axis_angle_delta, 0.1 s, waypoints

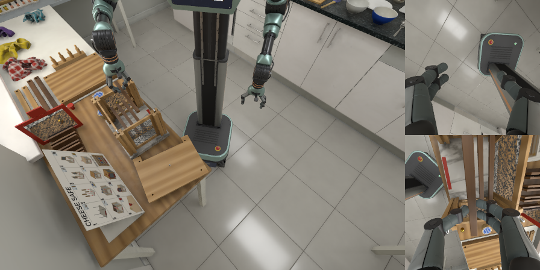R 320 -359 1048, 11 -7 -99, 75 -65 13, 11, tips 0 -14 145, 12 13 146, -12 14 146. L 110 287 831, 0 0 -100, 0 -100 0, 90, tips 0 54 145, 12 -53 147, -12 -53 147. Base. Camera 895 171 1734, -50 -12 -86, -20 98 -2

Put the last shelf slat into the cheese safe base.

right position: -0.6 2.2 -1.1; rotation: -0.71 -0.40 0.58 1.7; gripper: 0.0; thumb: 0.0 0.8 -0.2; index: 0.0 -0.6 -0.2; middle: 0.0 -0.6 -0.2
left position: 0.1 0.1 0.0; rotation: -0.68 0.73 -0.07 0.1; gripper: 9.0; thumb: 0.0 0.0 0.1; index: 0.0 0.0 0.0; middle: 0.0 0.0 0.0
base: 0.0 0.0 0.0
